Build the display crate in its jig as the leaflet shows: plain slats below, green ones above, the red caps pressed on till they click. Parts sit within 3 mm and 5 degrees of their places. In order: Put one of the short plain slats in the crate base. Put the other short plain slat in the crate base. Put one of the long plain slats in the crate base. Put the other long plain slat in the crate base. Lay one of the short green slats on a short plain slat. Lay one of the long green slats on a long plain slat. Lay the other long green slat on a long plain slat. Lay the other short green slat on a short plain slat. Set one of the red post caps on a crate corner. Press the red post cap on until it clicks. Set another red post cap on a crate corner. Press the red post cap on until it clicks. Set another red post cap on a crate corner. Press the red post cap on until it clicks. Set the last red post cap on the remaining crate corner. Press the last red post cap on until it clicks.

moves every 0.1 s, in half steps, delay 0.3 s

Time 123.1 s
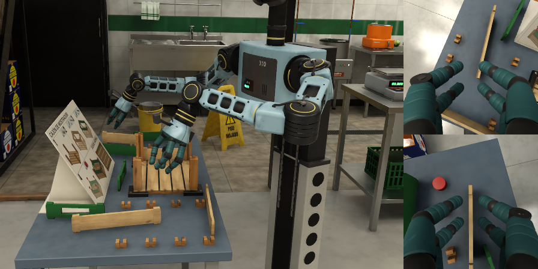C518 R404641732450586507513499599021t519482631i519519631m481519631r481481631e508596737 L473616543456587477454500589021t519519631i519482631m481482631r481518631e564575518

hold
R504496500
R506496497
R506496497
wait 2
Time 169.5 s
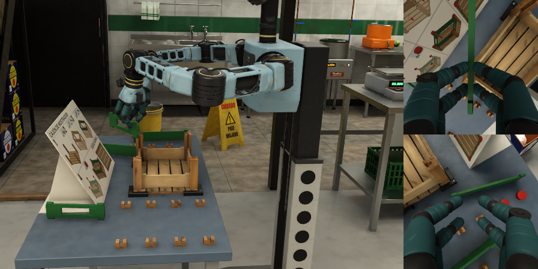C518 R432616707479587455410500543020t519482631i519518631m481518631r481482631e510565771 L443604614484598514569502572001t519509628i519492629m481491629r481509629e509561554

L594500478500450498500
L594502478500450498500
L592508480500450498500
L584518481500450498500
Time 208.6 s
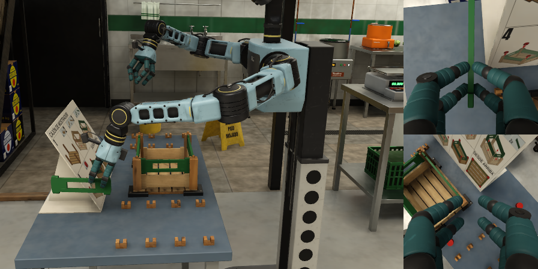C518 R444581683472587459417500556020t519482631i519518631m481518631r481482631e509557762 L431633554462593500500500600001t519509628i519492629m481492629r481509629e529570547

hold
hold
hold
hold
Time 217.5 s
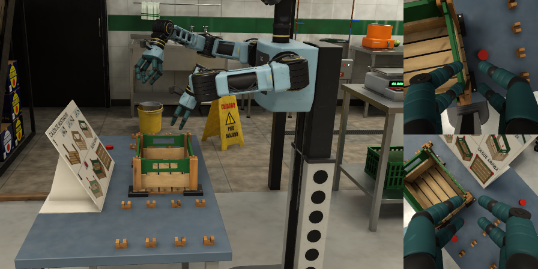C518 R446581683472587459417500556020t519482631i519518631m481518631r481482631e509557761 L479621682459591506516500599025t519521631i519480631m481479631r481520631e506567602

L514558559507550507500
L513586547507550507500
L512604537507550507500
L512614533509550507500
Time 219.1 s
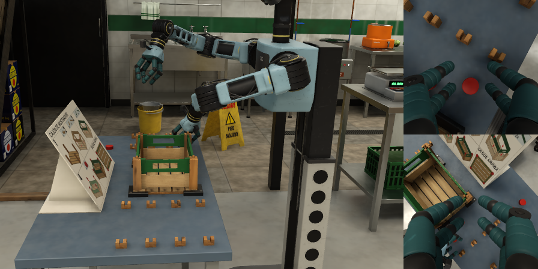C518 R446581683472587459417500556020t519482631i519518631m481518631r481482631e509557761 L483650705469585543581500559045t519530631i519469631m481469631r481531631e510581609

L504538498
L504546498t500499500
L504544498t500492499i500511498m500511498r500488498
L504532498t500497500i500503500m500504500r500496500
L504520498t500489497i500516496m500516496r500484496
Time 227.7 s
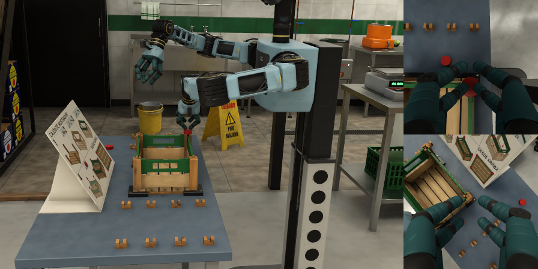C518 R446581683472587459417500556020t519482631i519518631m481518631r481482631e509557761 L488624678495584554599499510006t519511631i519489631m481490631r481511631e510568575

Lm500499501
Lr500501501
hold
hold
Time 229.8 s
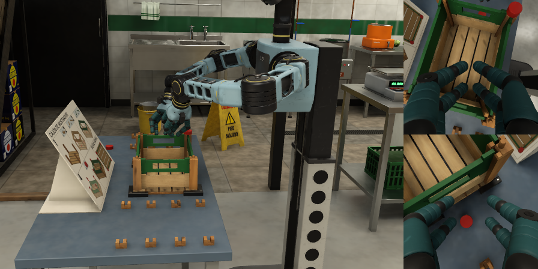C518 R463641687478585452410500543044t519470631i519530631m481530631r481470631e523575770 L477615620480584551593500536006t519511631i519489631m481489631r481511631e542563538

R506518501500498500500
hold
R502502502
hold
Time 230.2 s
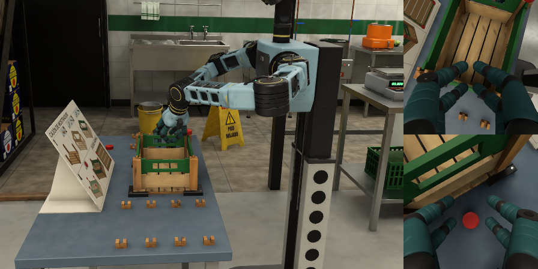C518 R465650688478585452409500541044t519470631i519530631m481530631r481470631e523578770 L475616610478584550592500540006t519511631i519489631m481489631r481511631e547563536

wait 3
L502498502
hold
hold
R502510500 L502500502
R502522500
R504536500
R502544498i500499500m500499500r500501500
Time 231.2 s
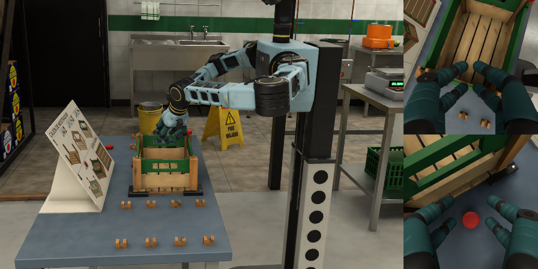C518 R465651688478585452409500541044t519470631i519530631m481530631r481470631e523578770 L475616610478584550592500540006t519511631i519489631m481489631r481511631e547563536

R502540498t500507499i500489498m500489498r500511498
R502532500t500503500i500497500m500497500r500503500
Rt500510498i500484496m500485496r500515496
R504508500t500499501i500502501m500502501r500498501
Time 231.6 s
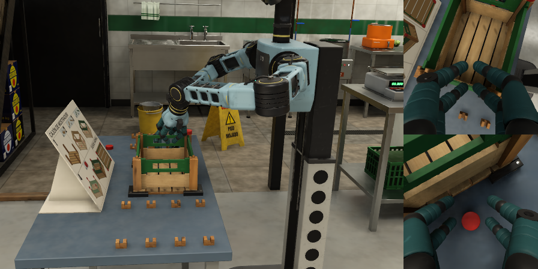C518 R465656688479585452409500541044t519470631i519530631m481530631r481470631e523581768 L475616610478584550592500540006t519511631i519489631m481489631r481511631e547563536

hold
Rt500502501i500501501m500503501r500497501
Rt500508498i500489497m500489497r500511497
Rt500520493i500470488m500471489r500529489
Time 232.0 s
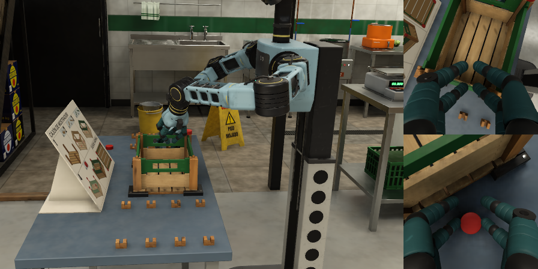C518 R465659688478585452409500541029t519476630i519521630m481524630r481476630e522582768 L475616610478584550592500540006t519511631i519489631m481489631r481511631e547563536

Rt500502500i500499500m500496500r500504500
Rt500505499i500493498m500486496r500514496
Rt500492504i500515506m500498501r500502501
Rt500495502
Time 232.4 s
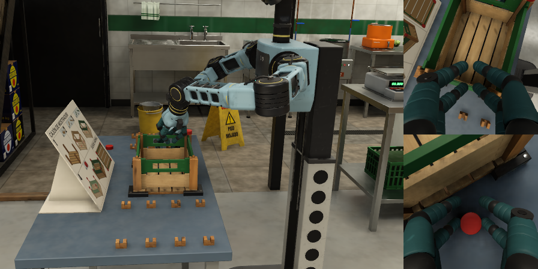C518 R465660688478585452409500541005t519487628i519508626m481522630r481478630e522582768 L475616610478584550592500540006t519511631i519489631m481489631r481511631e547563536

R502486500m500497500
R502470500m500496500r500504500
R502438500m500495499r500505499
R502410502
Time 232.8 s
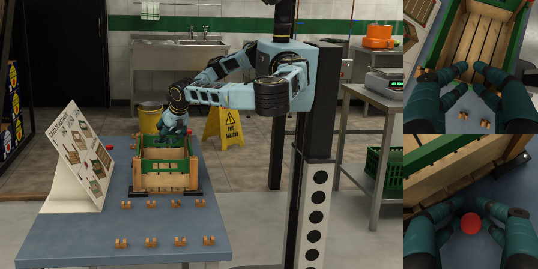C518 R465659688478585452409500541021t519481631i519518631m481524632r481477632e522582768 L475616610478584550592500540006t519511631i519489631m481489631r481511631e547563536

R502384500m500494499r500506499
R502374500
R502372500m500493499r500507498 L502498500
R502378500
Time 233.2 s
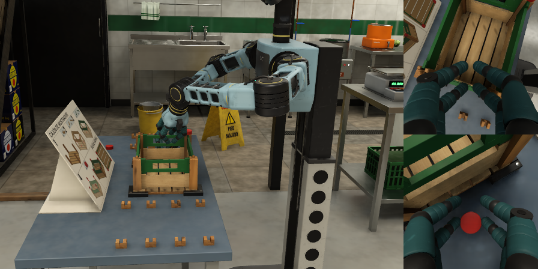C518 R465649688478585452409500541025t519480631i519521631m481523632r481477632e524577771 L475616610478584550592500540006t519511631i519489631m481489631r481511631e547563536

R502400500m500492498
R502428500r500508498
R502458500
R502480500m500491497r500508497
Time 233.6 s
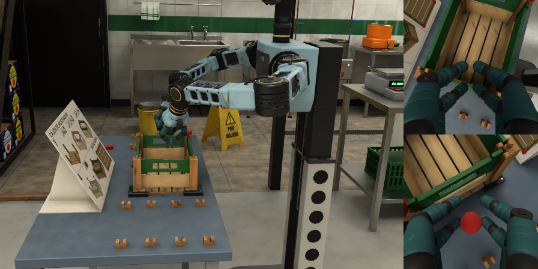C518 R465629688478585452409500541025t519480631i519521631m481523632r481477632e525571773 L475616610478584550592500540006t519511631i519489631m481489631r481511631e547563536

Rr500509497
Rm500490497
hold
Rm500490497r500510497
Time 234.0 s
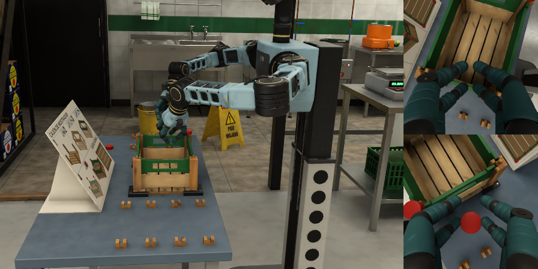C518 R465622688478585452409500541025t519480631i519521631m481523632r481477632e525569774 L475616610478584550592500540006t519511631i519489631m481489631r481511631e547563536

hold
Rm500489497r500511497 B501500500
Rm500489496 B503500500
B505500500
Rm500488496r500512497 B506500500
B507500500
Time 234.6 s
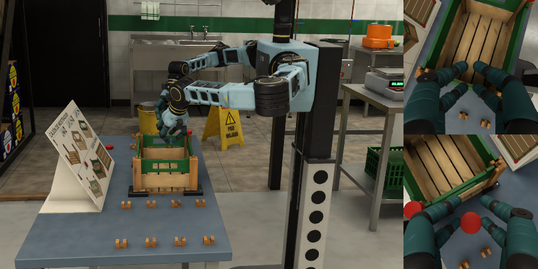C518 R465622688478585452409500541025t519480631i519521631m481522632r481477631e525569774 L475616610478584550592500540006t519511631i519489631m481489631r481511631e547563536

Rr500513496 B508500500
Rm500487496 B509500500
B510500500
Rr500514496 B510500500
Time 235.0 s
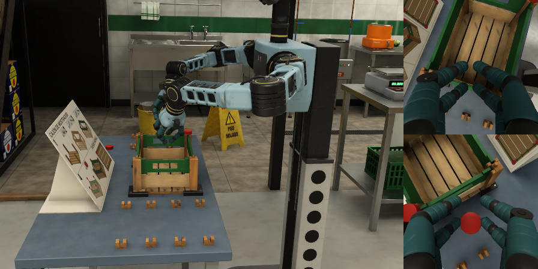C518 R462622687478585452409500541025t519480631i519521631m481522631r481477631e522569773 L472616610478584550592500540006t519511631i519489631m481489631r481511631e544563535

B510500500
Rm500486496 B510500500
Rr500515496 B510500500
B509500500
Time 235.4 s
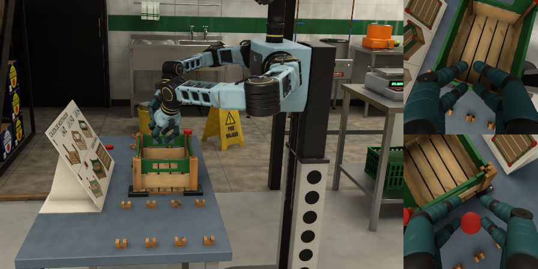C518 R458622687478585452409500541025t519480631i519521631m481522631r481477631e517569773 L467616609478584550592500540006t519511631i519489631m481489631r481511631e539563535

Rm500485496r500515495 B508500500
Rr500516495 B507500500
B506500500
Rm500484495 B505500500
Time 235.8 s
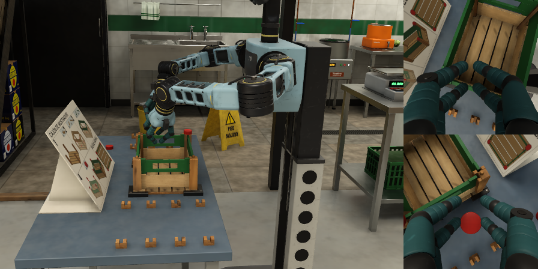C518 R454622686478585452409500541025t519480631i519521631m481522631r481478632e513569772 L463616609478584550592500540006t519511631i519489631m481489631r481511631e535563535

Rr500516495 B504500500
Rm500483495
Rr500517494
B501500500
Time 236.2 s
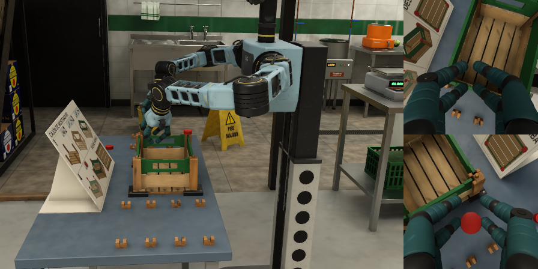C518 R451622686478585452409500541025t519480631i519521631m481522631r481478631e511569772 L461616609478584550592500540006t519511631i519489631m481489631r481511631e533563534

Rm500483495 B504500500
Rm500482494r500518494 B506500500
B507500500
B508500500
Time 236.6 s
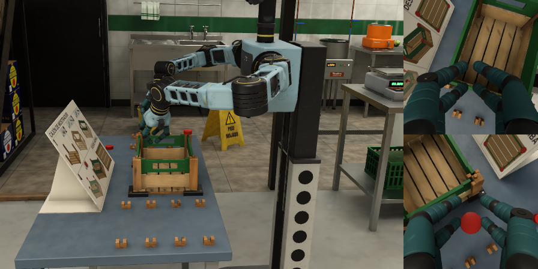C518 R451622686478585452409500541025t519480631i519521631m481522632r481478631e510569772 L460616609478584550592500540006t519511631i519489631m481489631r481511631e532563534

Rm500481494 B509500500
Rr500519494 B510500500
B510500500
Rm500481493r500519493 B509501500
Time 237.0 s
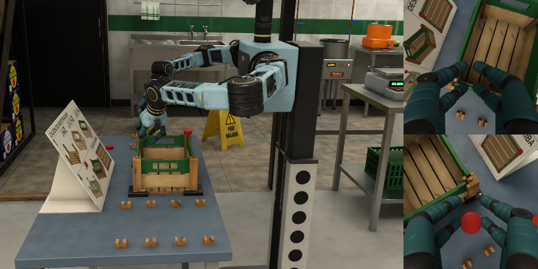C518 R447622686478585452409500541025t519480631i519521631m481522632r481478631e507569772 L457616608478584550592500540006t519511631i519489631m481489631r481511631e529563534

Rm500480493 B508501500
B507500500
Rr500520493 B505499500
Rm500479493 B504500500
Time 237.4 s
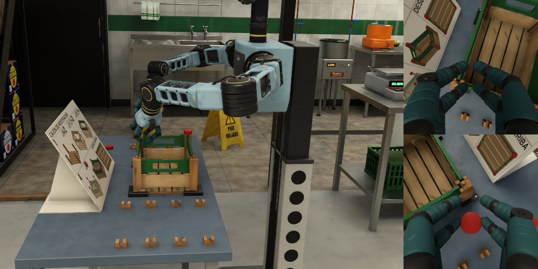C518 R443622685478585452409500541025t519480631i519521631m481522632r481478631e503569771 L452616608478584550592500540006t519511631i519489631m481489631r481511631e525563533

Rm500479492
hold
Rr500521492
hold
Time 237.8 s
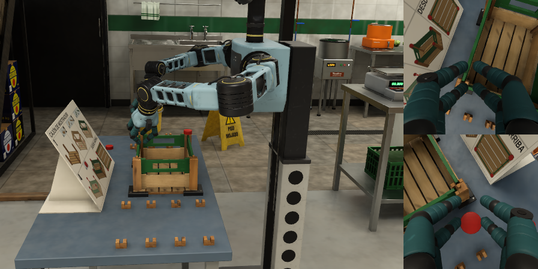C518 R441622685478585452409500541025t519480631i519521631m481522632r481478631e501569771 L451616608478584550592500540006t519511631i519489631m481489631r481511631e523563533

Rm500478492
hold
hold
R511498489500498500500m500478491r500522492
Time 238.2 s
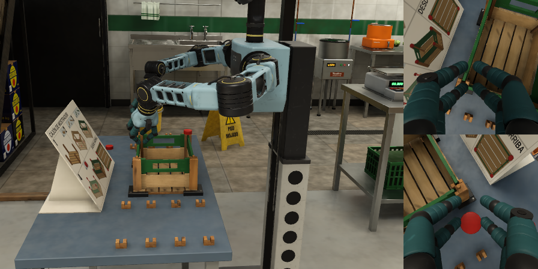C518 R441622685478585452409500541025t519480631i519521631m481522631r481478631e501569771 L451616607478584550592500540006t519511631i519489631m481489631r481511631e523563533

R519498474500496500500m500477491
R537496446500490500500
R552496422500486500500r500522491
R566494401500482500500r500523491
R573494392500480500500
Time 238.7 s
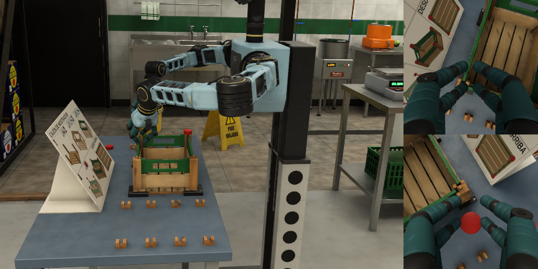C518 R443622682479585451408500540025t519480631i519521631m481522631r481478631e500570770 L451616608478584550592500540006t519511631i519489631m481489631r481511631e523563533

R579494387500478500500m500476491
R580494385500478500500m500476490
R580494385500478500500r500524491
R578494385500478500500e437518416
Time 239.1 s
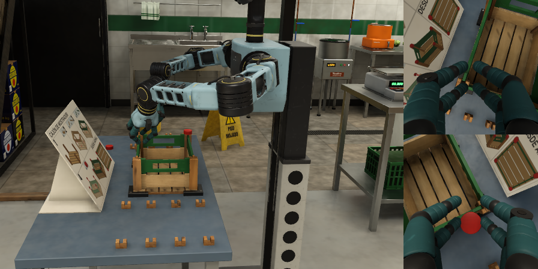C518 R453621667484585450405500531025t519480631i519521631m481522631r481478631e492574763 L451616607478584550592500540006t519511631i519489631m481489631r481511631e523563533

R578494385500478500500r500524490
R578494385500478500500m500475490
R578494385498478500500
R578494385498478500500r500525490
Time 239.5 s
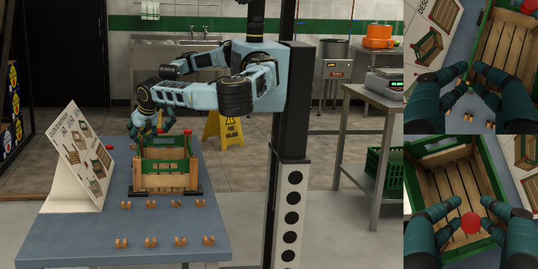C518 R466621648490585449402500519025t519480631i519521631m481522631r481478631e482577750 L451616607478584550592500540006t519511631i519489631m481489631r481511631e523563533

R580494385498478500500
R578494385500478500500m500475489
R578494385500478500500
R577496389498480500500m500474489r500526489
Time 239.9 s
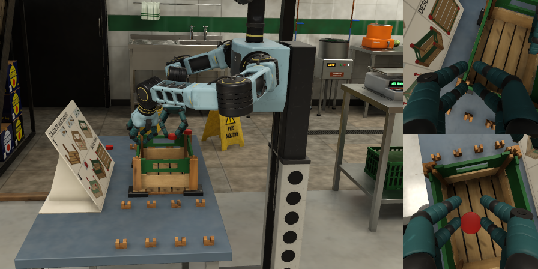C518 R478620629497585448400500506025t519480631i519521631m481522631r481478631e474580731 L451616607478584550592500540006t519511631i519489631m481489631r481511631e523563533

R563506409498482500500
R547516435498488500500
R528516465498492500500
hold
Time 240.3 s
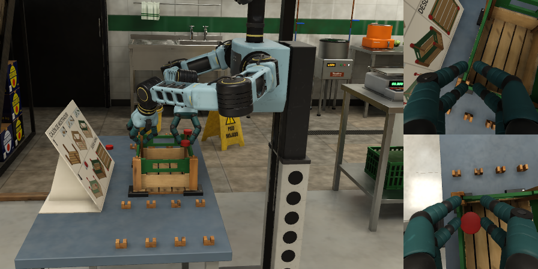C518 R491620610503586449400500494025t519480631i519521631m481522631r481478631e473581711 L451616607478584550592500540006t519511631i519489631m481489631r481511631e523563533

Rr500527489
Rm500473489
Rr500527488
hold
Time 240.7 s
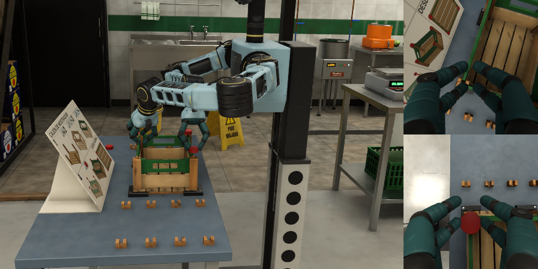C518 R496622604505585448401500490025t519480631i519521631m481522631r481478631e473582706 L451616607478584550592500540006t519511631i519489631m481489631r481511631e523563533

R502502502m500473488
R500504502r500528488
R500510502
R500514502
R502518502m500472488r500528487
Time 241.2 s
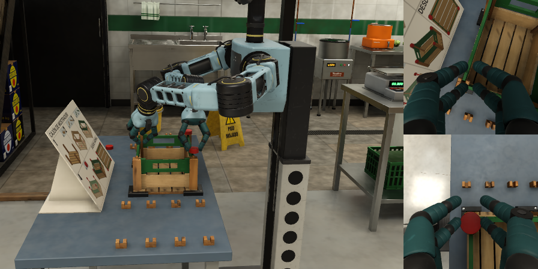C518 R496622604505585448401500490025t519480631i519521631m481522631r481478631e473582706 L451616607478584550592500540006t519511631i519489631m481489631r481511631e523563533

R502518502
R502514502r500529487
R502512502
hold
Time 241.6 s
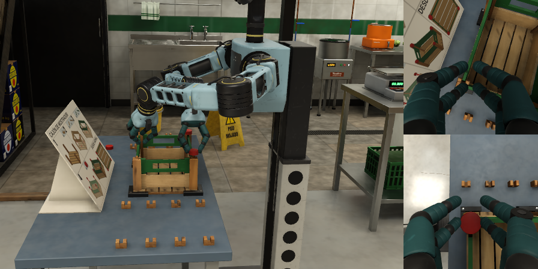C518 R496625604505585448401500490025t519480631i519521631m481522631r481478631e474583706 L451616607478584550592500540006t519511631i519489631m481489631r481511631e523563533

hold
Rm500471487
Rr500530486
hold
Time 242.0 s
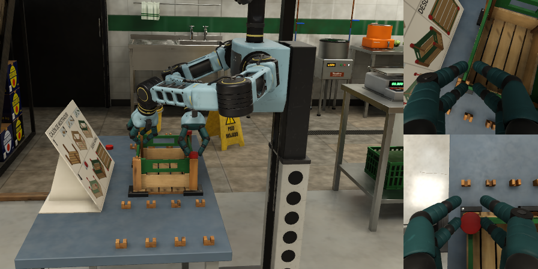C518 R496627604505585448401500490025t519480631i519521631m481522631r481478631e474584706 L451616607478584550592500540006t519511631i519489631m481489631r481511631e523563533

hold
Rt500489500i500510500m500481491r500520490
Rm500483491r500518490
Rm500484492r500517491
Rm500486493r500515493
Rm500487494r500513494
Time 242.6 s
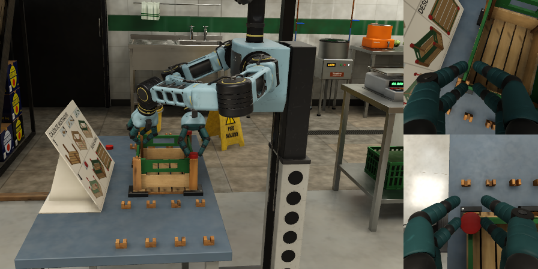C518 R496627604505585448401500490038t519472631i519527632m481522631r481478630e474584706 L451616607478584550592500540006t519511631i519489631m481489631r481511631e523563533

Rm500488495r500512495
R502496504m500490496r500510496
R502490504m500491497r500509497
R502482502m500493498r500507498
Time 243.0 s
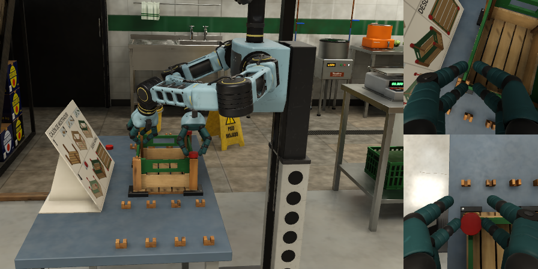C518 R496627604505585448401500490046t519469631i519531631m481523629r481478629e474584706 L451616607478584550592500540006t519511631i519489631m481489631r481511631e523563533

R502476502m500494499r500506499
R502476502m500496500r500504500
Rm500497500r500502500
Rm500498501r500501501
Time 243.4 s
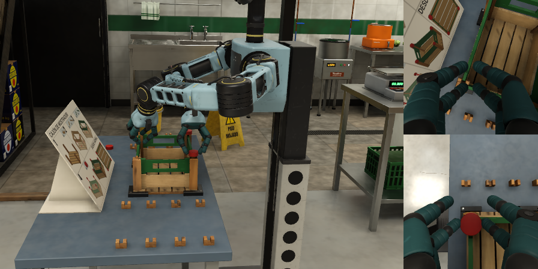C518 R496625604505585448401500490046t519469631i519531631m481523629r481477629e474583706 L451616607478584550592500540006t519511631i519489631m481489631r481511631e523563533

Rm500500501r500500501
Rt500512500i500488499m500501501r500499501
Ri500488500m500502501r500498501
Rt500512500i500487500m500502501
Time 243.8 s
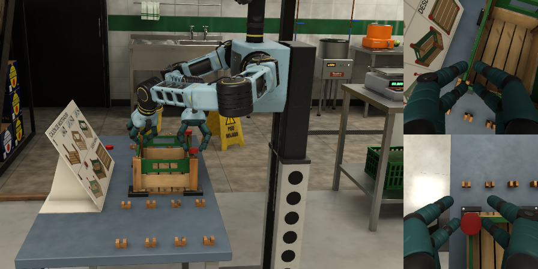C518 R496623604505585448401500490046t519469631i519531631m481524630r481476630e473582706 L451616607478584550592500540006t519511631i519489631m481489631r481511631e523563533

Rt500512500i500488500
Rt500504499i500494498m500492499r500507499
Rt500513495i500480491m500474492r500525492
Rt500503500i500496500m500490500r500510500
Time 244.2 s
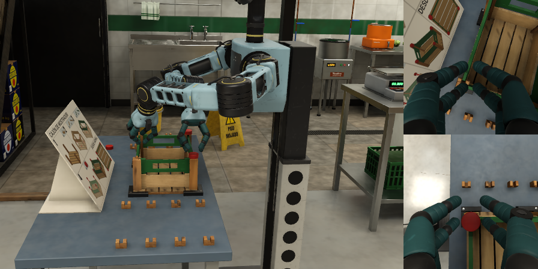C518 R496623604505585448401500490019t519482631i519518631m481526631r481475631e473582706 L451616607478584550592500540006t519511631i519489631m481489631r481511631e523563533

Rt500501501i500500501m500493501r500507501
Rt500508497i500488495m500489495r500510496
Rt500499501i500503502m500499502r500500502
Rt500507497i500490496m500490496r500510496
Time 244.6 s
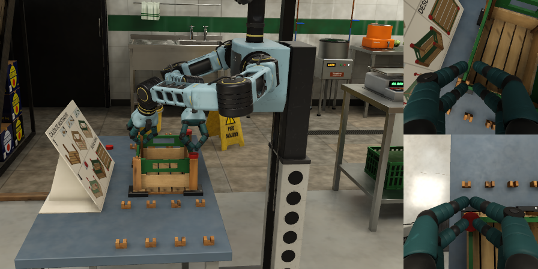C518 R496623604505585448401500490002t519489630i519508629m481512630r481488629e473582706 L451616607478584550592500540006t519511631i519489631m481489631r481511631e523563533

Rt500508497i500488494m500489495r500511495
R502502502t500501500i500499500m500499500r500501500
R502508504t500496502i500506503m500505503r500495503
R502514504
